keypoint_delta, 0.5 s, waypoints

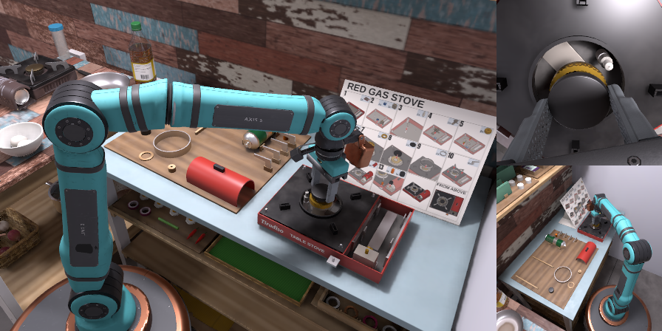R 193 727 783, 0 100 0, -45 0 89, 58. Camera 830, 0 64 77, 100 0 0

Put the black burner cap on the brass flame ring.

R502514500492500507500500489
